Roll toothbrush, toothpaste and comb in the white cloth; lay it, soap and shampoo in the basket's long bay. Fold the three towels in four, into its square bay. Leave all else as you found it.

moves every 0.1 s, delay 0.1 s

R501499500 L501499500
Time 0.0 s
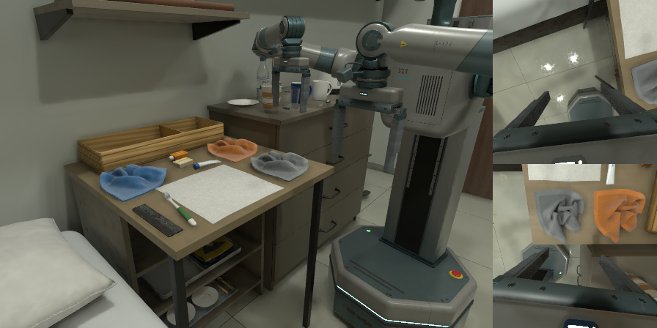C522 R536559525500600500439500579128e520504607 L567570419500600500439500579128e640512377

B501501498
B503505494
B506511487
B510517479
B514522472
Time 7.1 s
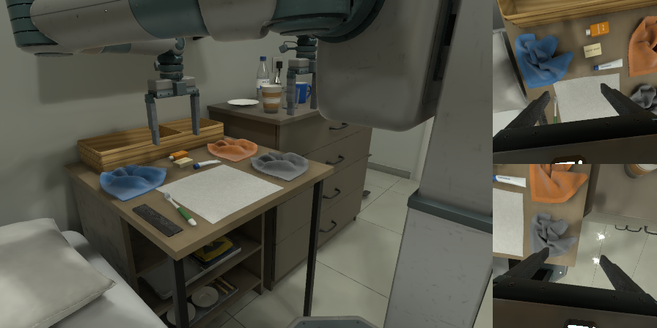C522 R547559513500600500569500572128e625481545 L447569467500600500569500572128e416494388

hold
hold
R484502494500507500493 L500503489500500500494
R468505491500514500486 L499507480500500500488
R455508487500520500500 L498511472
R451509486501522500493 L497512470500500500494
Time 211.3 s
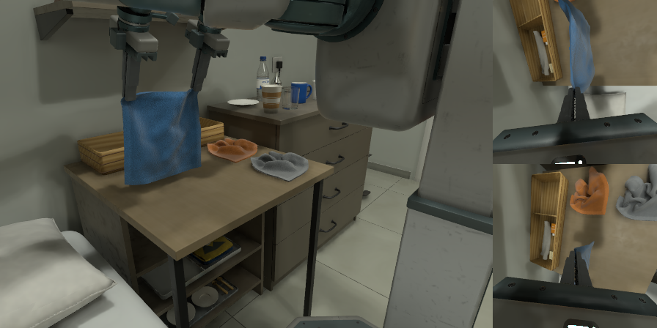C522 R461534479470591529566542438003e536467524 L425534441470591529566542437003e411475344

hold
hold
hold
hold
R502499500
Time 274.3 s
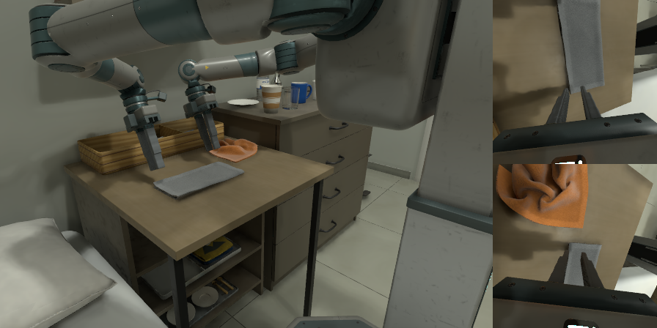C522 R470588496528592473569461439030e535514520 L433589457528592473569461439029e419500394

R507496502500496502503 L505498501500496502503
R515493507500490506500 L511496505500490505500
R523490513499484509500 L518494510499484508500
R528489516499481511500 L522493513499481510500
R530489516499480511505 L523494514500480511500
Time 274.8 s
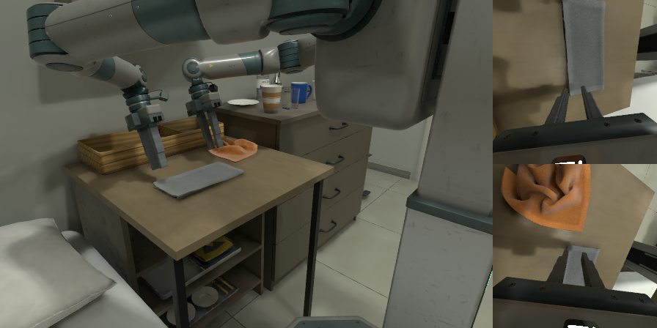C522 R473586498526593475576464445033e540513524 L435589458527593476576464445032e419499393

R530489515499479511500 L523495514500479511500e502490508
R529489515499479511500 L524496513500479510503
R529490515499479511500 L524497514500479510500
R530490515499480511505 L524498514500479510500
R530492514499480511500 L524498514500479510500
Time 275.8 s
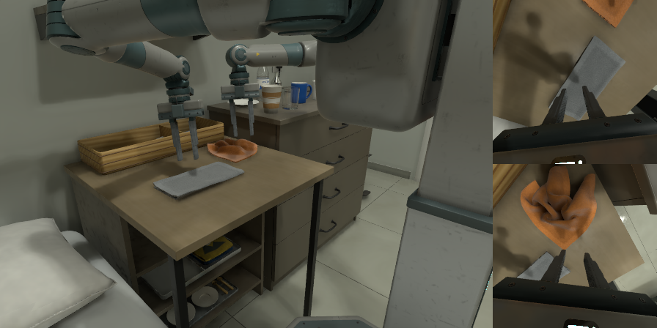C522 R498579512505598483600495503046e579510542 L455587471508599486600492503038e424493405

R529496514502478508500 L526503515502478507500e514499524
R529496514502478508500 L526504515502478507500e514500523
R529496513502478508500 L526506515502478507500
R529496513502478508503e538493504 L527506515502478507500
R529496513502478507500 L527508515502478507500
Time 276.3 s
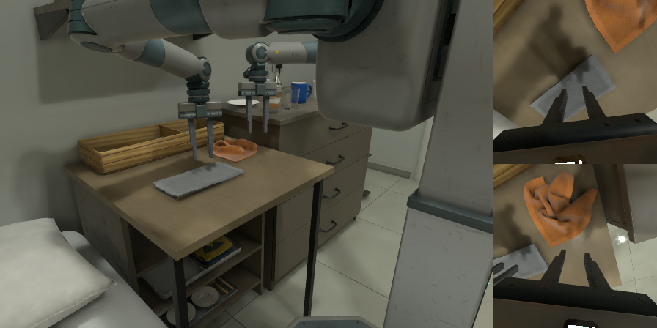C522 R509578517499599486595506531046e593508545 L465588477502599489595501531038e428492413

R529497513502479507500 L528510515502478507500
R528497513502479508500 L528511515502478507500
R528498513502479508500 L528511516502478507500
R529498513502478508500 L528512516502478507500
R524499510502482506500 L523510513502481506500
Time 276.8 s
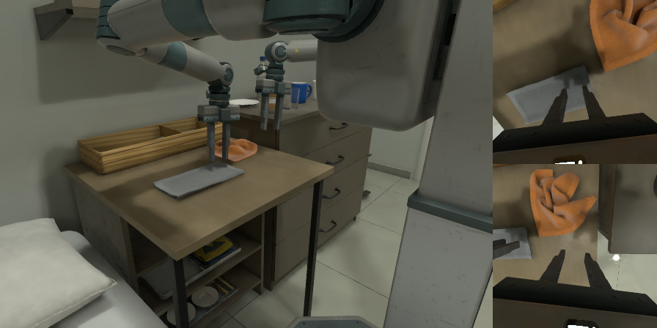C522 R522577524491599487577515561049e614505545 L478593485495599491578510562038e439495426

R515499505501489504500 L515506508
R506499501501495502500
hold
hold
hold
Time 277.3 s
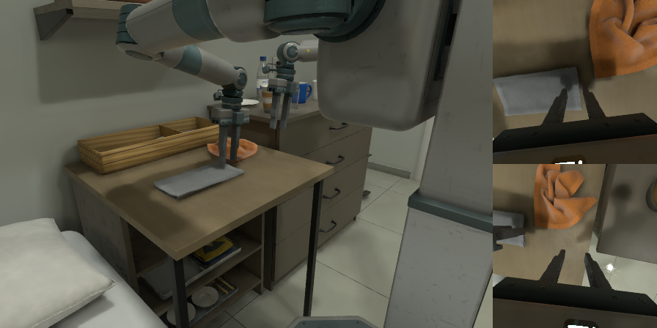C522 R527577526487598487568518571049e619504544 L482595488491599491568512572038e442497429

hold
hold
R499499498 L500499498
hold
L499499498
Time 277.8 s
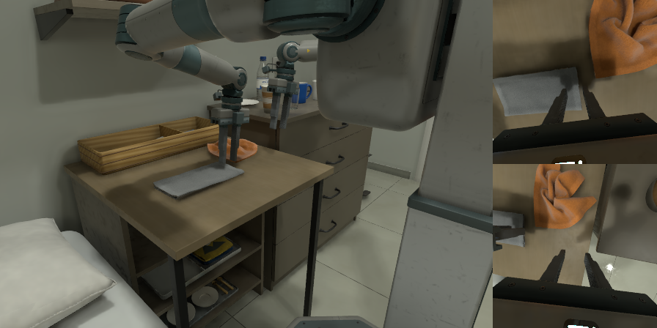C522 R527577526488598488568518571049e619504544 L483595488492599491568512572038e442497429

hold
hold
hold
L500508498
L499516498e503509501
L499518497
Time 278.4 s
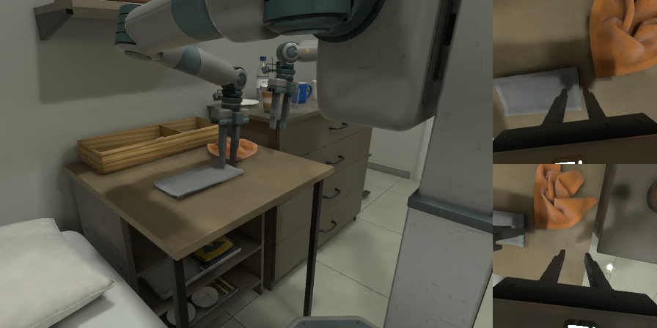C522 R527577526488598488568518571049e619504544 L482597488492599491568512572038e442498429

L499514498
L500508498
L500505499
hold
hold
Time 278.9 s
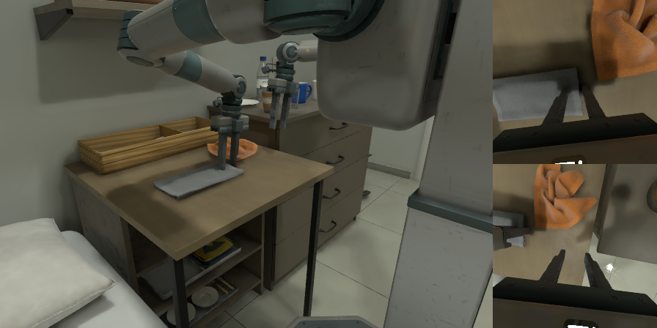C522 R527577526488598488568518571049e619504544 L482602487491599491568512572039e443500429

hold
L500501498499500501496
L499501497
L498500497498500502496
L498500496498500502500
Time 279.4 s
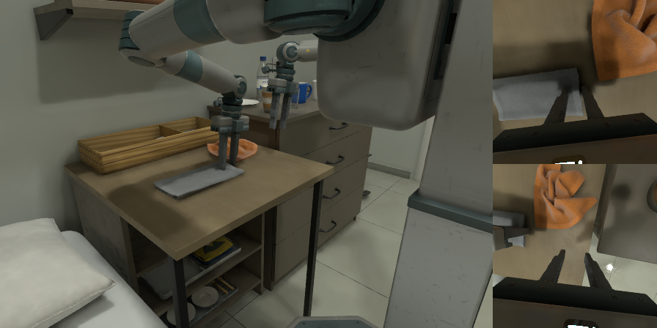C522 R527577526488598488568518571049e619504544 L482602487490599490568514572031e444500430

L497500496497500502496
L497501495497500502500
L497500495498500503496
L497500495498500503500
L497500495498500502496
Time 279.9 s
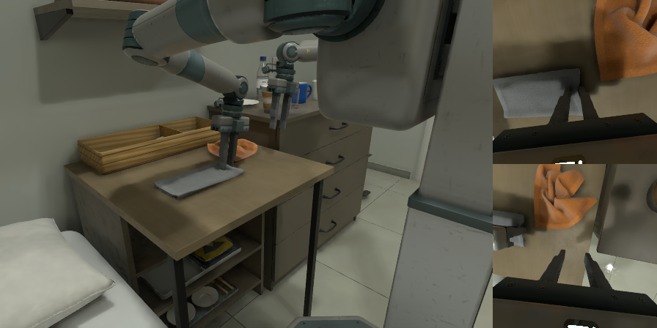C522 R527577526488598488568518571049e619504544 L481602486487598487568518571023e445500431

L497500495
L497500495499500501496
L497500495
L497499495500500500496
L496499496
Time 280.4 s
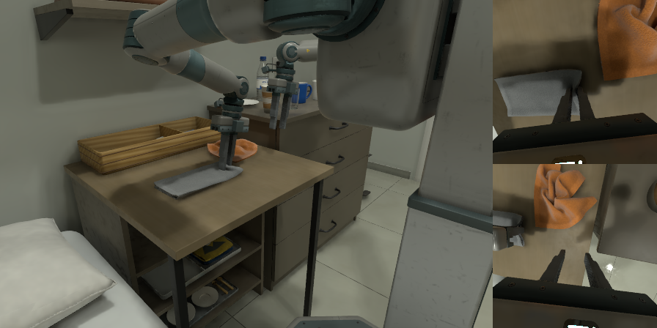C522 R527577526488598488568518571049e619504544 L480601485486598485567521571012e445500432

L497499496500500500497
hold
L499500498500500500497
hold
hold
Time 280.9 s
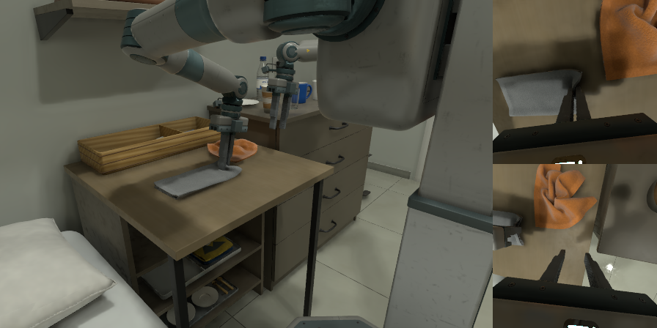C522 R527577526488598488568518571049e619504544 L479601484486598485568521571006e445499431

hold
L499493497501500499500
L498485496502500498500
L496478494503500498500
R500498498 L494474492504500497497e483483485
L491471489505500496500e478480479
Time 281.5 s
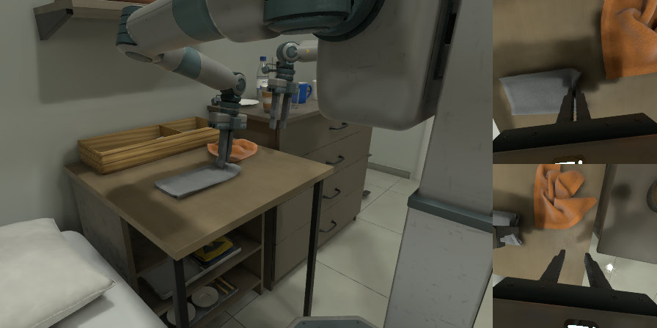C522 R527577526488598487568518571049e619504544 L478598484487598486568519571006e442497429

L487469486506500495500e474479473
L484469481506500494500
L481470479506500493500
L480474477506500493506
L479478477506500493500
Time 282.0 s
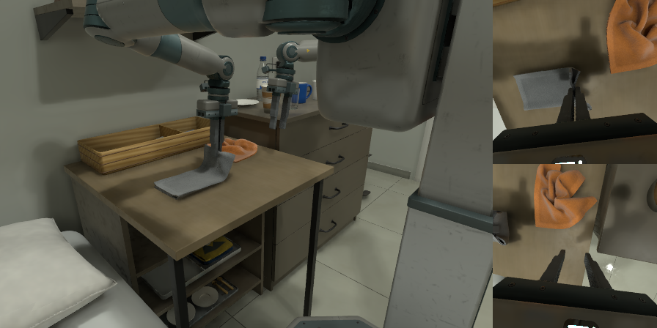C522 R527577526488598487568518571049e619504544 L472585477495600496569507572005e428488413

L480484477506500494500
L481487478506500494500
L486492484
hold
L498498496501500499500
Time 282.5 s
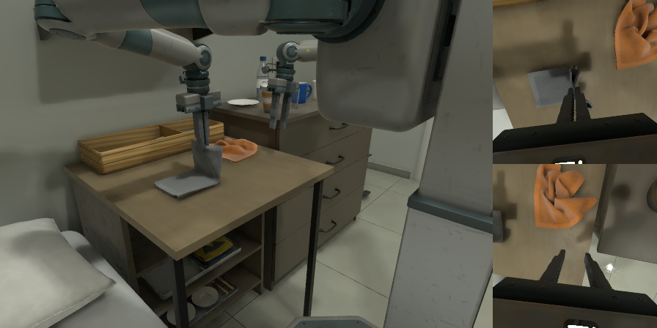C522 R527577526488598488568518571049e619504544 L465579470503600503569496572005e420486398

L500499499
hold
hold
hold
hold
hold
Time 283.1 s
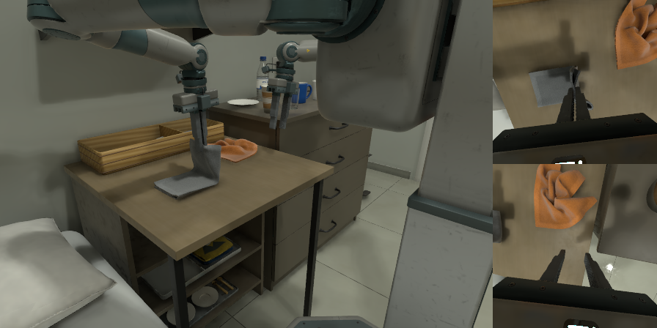C522 R527577526488598488568518571049e619504544 L464579469504600504569495572005e419486397

L500500498
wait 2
L500499499
L495499494502500498500
L486500484505500495500e487502467
L478502475509500492500
L474504470511500490500
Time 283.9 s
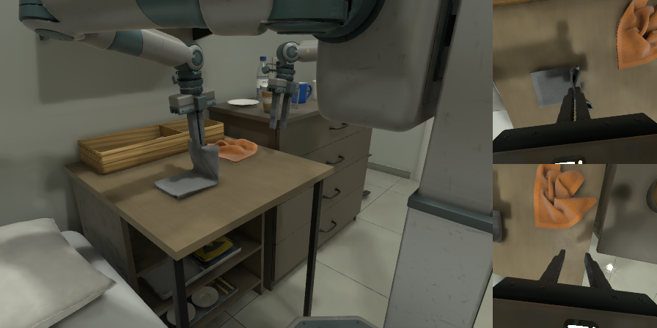C522 R527577526488598487568518571049e619504544 L462579467506600507569491572005e418487393

L474507470511500489500
L475512472511500489500
L477517474511500490500
L479522477511500490500
L482523480510500491500
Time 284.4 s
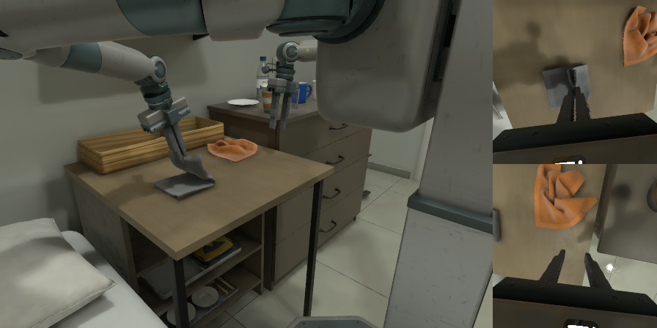C522 R527577526488598488568518571049e619504544 L451584455521595522566469569005e411493366

L486522484509500492500
L489520487508500493500e503517472
L492519489507499493500e503514477
L493518492507499494500
L495517493507500494500
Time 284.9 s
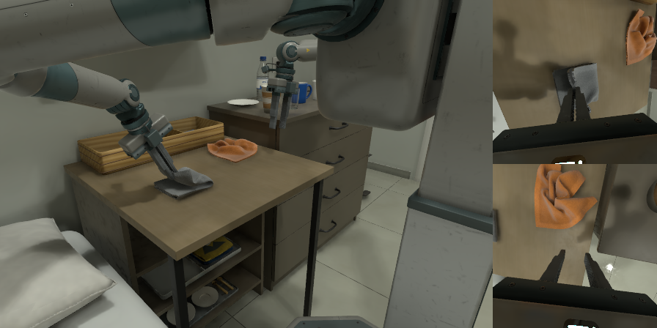C522 R526577526488598488568517571049e619504544 L446593449532589533561454565005e412501349

L497513496506500495500
hold
hold
hold
hold
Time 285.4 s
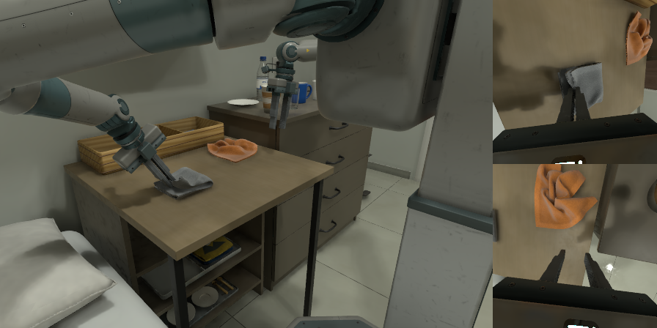C522 R526577526488598488568517571049e619504544 L445597448536585538558447562005e413506344

hold
hold
L501499500
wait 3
L501498499500500500510
L501498499500500500513
L501496499
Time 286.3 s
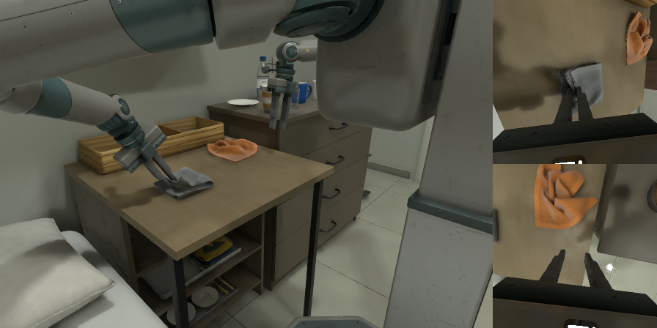C522 R526577526488598488568517571049e619504544 L445597448536585538558447562018e413506344

L500495498500500500510
L498493497
L496491495
L494490492
L492490489
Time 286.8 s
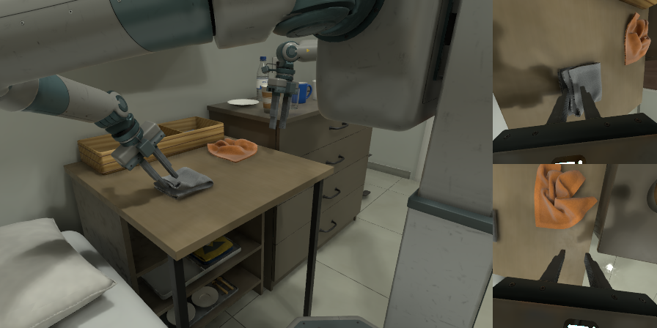C522 R526577526488598488568517571049e619504544 L444595447536585538558447562028e413505343

L489489487499500501500
L487487485499501502504
L485477484497504506500
L485470482495506509500
L489473487496506508500
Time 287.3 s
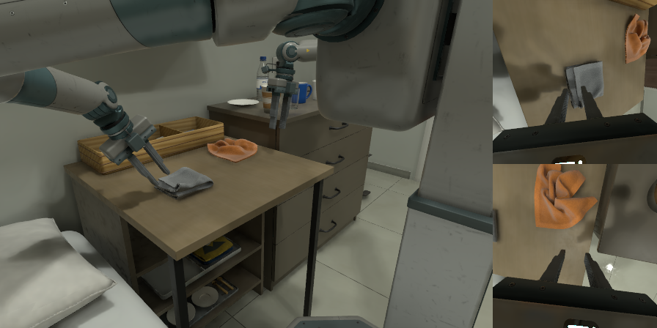C522 R526577526488598488568517571049e619504544 L439589442534587536561451561032e413502338

L494484492
hold
hold
hold
hold
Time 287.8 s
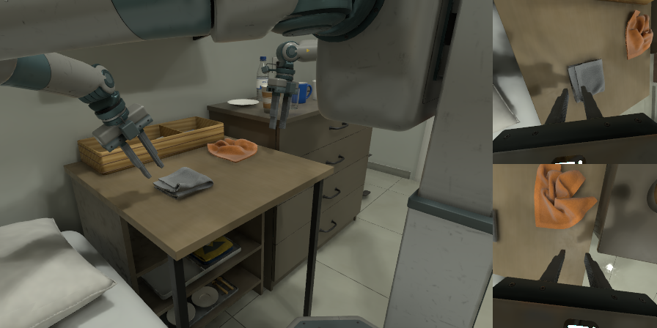C522 R526577526488598488568517571049e619504544 L436584439531590532567456560032e412497336

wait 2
R485499486
R470500472
R458500460
R455501457
R455501457499500500500
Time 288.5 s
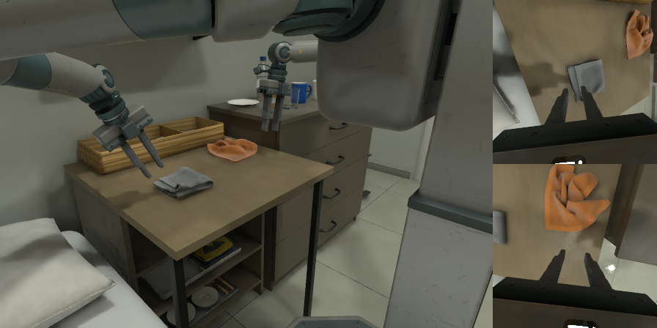C522 R515577515488598488568517571049e606508545 L436584439531590532567456560032e412497337

R456502458499500501500e444509497
R458503460
R459503461
R461504462
R462504463
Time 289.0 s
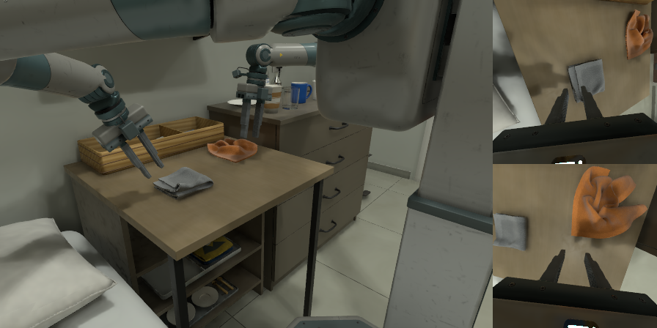C522 R497579499488598487568518571049e583511543 L436584439531590532567456560032e412497337

R464505465
R465505465
R466505466499500501500
R466505467
R467506468
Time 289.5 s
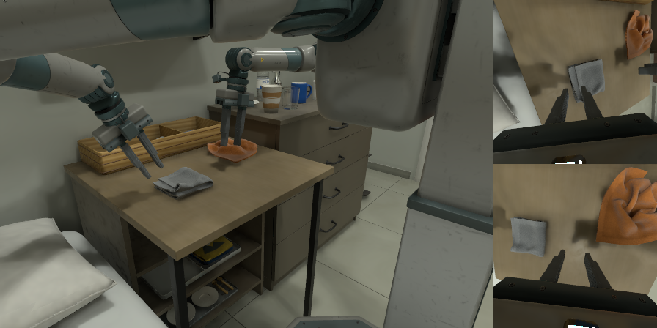C522 R482581485487598486568519571049e564516537 L436584439531590532567456560032e412497336

R469507469
R471509471
R472510472
R473511473
R474512474
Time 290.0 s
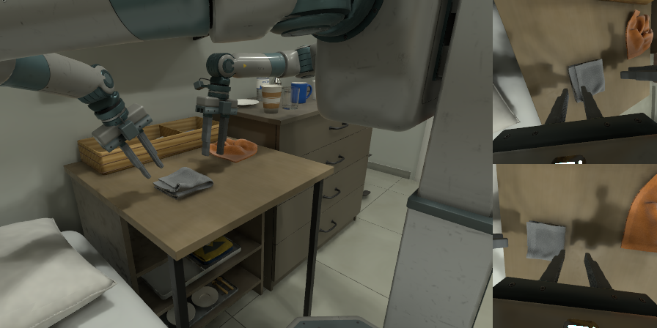C522 R469585472487598486568519571049e549519528 L436584439531590532567456560032e412497336

R476512475
R478512477
R485508484
hold
hold
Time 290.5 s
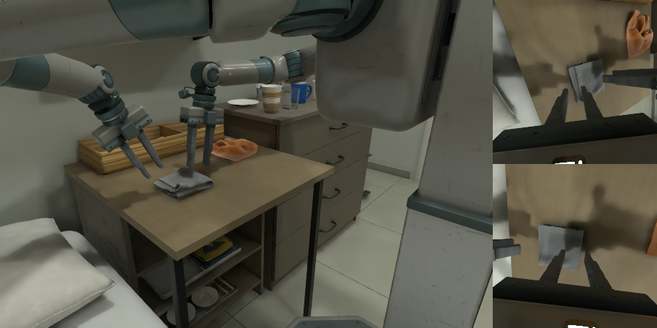C522 R461590464487598486568519571049e540522521 L436584439531590532567456560032e412497337

hold
hold
hold
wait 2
R502499501
hold
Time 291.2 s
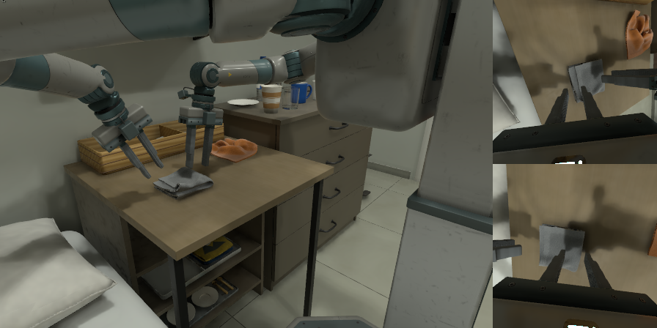C522 R461590464487598486568519571049e540522521 L436584439531590532567456560032e412497336

hold
hold
hold
R501509500
R501518500
R501523500
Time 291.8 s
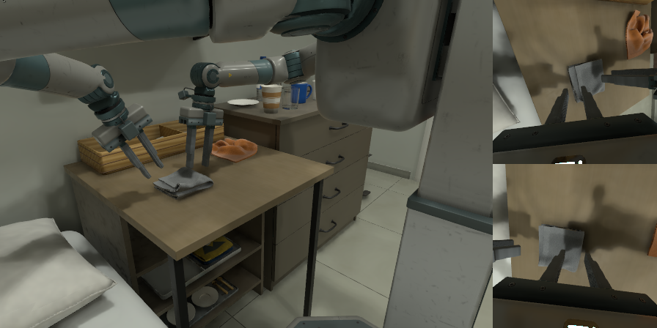C522 R461591464487598486568519571049e541522521 L436584439531590532567456560032e412497336

R501522500
R502518500
R501514499
R501510500
R501507500
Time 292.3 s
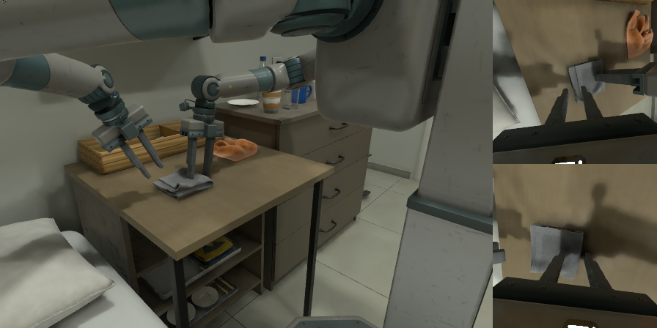C522 R461600464487598486568519571049e541527520 L436584439531590532567456560032e412497336

R502504500
hold
hold
R500502499500500501495
R499501498499500502500
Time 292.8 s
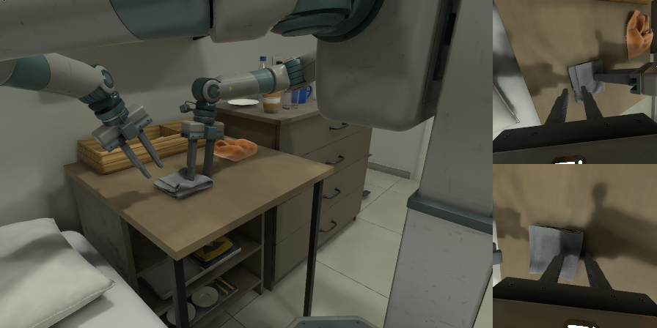C522 R461601464486598486568520571049e542528519 L436584439531590532567456560032e412497337

R498501497498500503500
R498501497497500503496
R498501496497500503500
R498501496497500502496
R497501495497500503500
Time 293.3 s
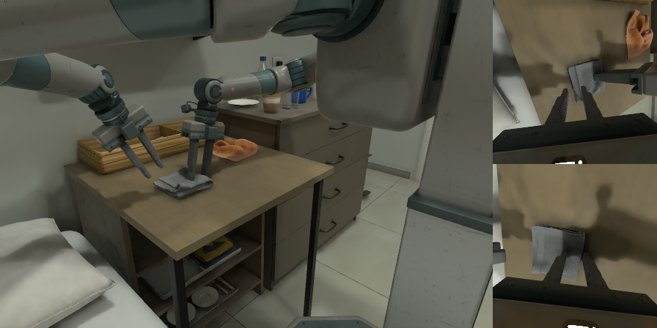C522 R460601463483597482567525570036e544529520 L436584439531590532567456560032e412497337

R498501496497500503496 L501499500
R498501496
R498500496498500502496
R497500495
R498499495499500501496
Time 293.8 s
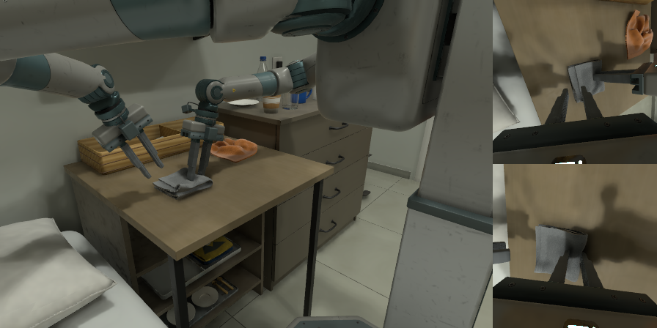C522 R459600462480596479566529569028e545530520 L436584439531590532567456560032e412497337

R498499496
R499499497500500500496
hold
R501500499500500500496
R501500499
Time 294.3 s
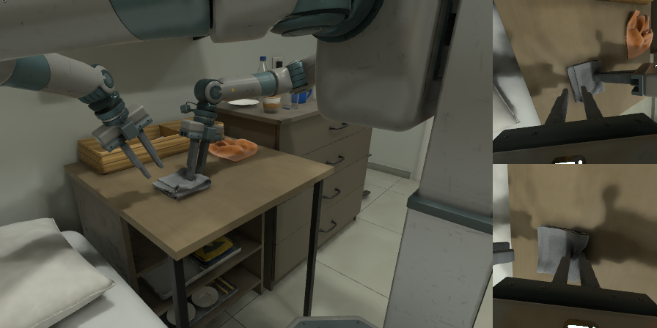C522 R457600461479596479566530569018e544530519 L436584439531590532567456560032e412497337

R501500499500500500496
hold
R501501500500500499496
hold
R502501500500500500496
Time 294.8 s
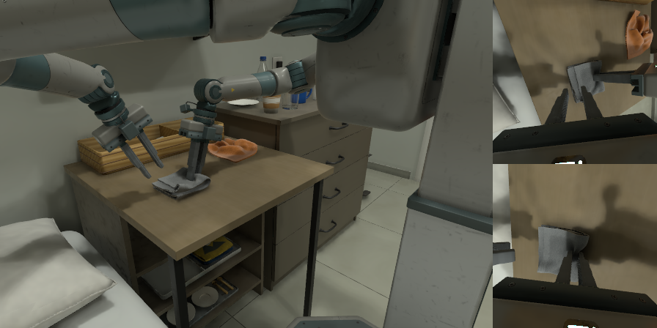C522 R457600461480596479566530569014e544530519 L436584439531590532567456560032e412497337

hold
R502501500500500500497
R501496499500500500497
R499485498498500502505
R497475497497500503500
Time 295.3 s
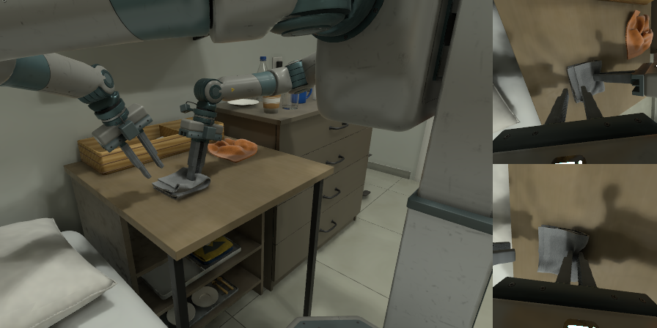C522 R457599461479595478566530569012e544530520 L436584439531590532567456560032e412497337

R497469497496500504505
R498466499496502504500 L502499500500500501500
R498465502496506505500
R499464505496510505500
R499463508496513505500
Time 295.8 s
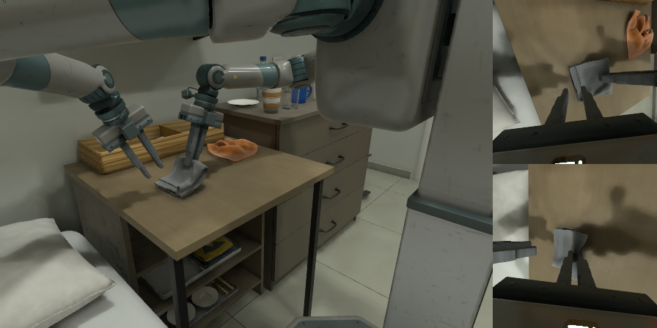C522 R456585461472593475567538564011e546525524 L436584439530590532567456560032e412497337

R499464510496514504500
R499464513497514504500
R499466515497513504500
R498467517497513504500
R499471520497515505500
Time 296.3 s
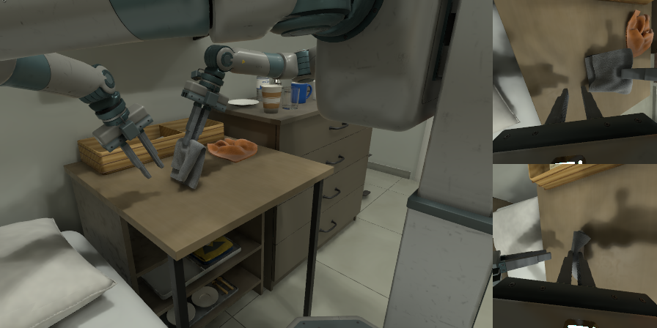C522 R455572465463590477575544549011e550522527 L436584439530590532567456560032e412497337

R499473523497518506500
R500475529498521506500
R500475535498522506500 L501498500
R501476542499522506500
R501477547499522506500
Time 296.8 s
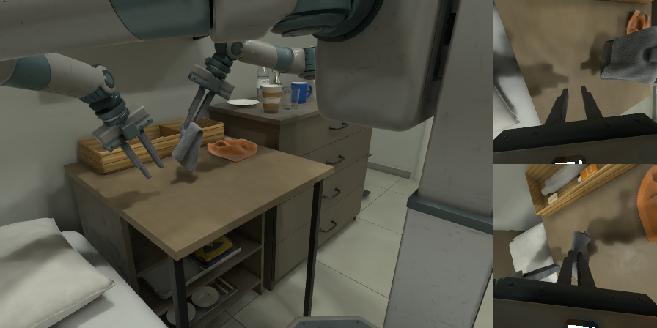C522 R454561478450585487582552524011e558519533 L436584439530590532567456560032e412497337

R501479551499522506500 L501499500
R501480553499523507500
R500483555499523507500
R500486555500523506500
R499489554500522506500
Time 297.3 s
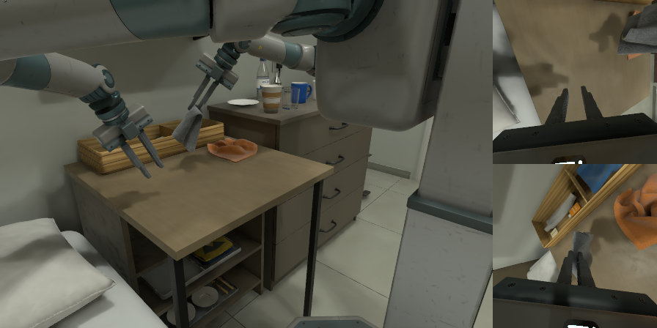C522 R454553500441580503580560496011e567518537 L436584439530590532567456560032e412497336

R499492553501520505500
R498493553502519505500
R498494554502518505505
R498494556502518505500
R497495556502517505500
